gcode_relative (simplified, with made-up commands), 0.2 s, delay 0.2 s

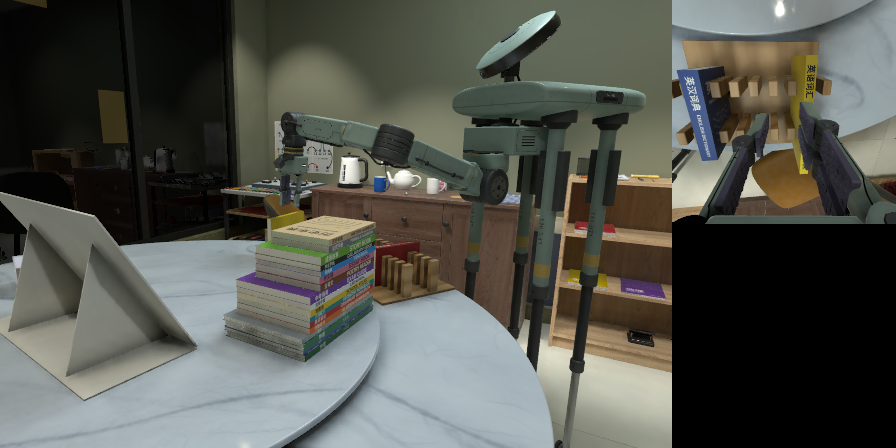R 723 -335 165, 5 -7 -100, 54 -84 9, 32. Base. Camera 1203 956 379, -44 -88 -21, -90 45 1

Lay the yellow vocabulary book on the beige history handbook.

G91 G1 X-0.5 Y-7.9 Z-2.0 A0.6 B0.3 C0.0 S31.7
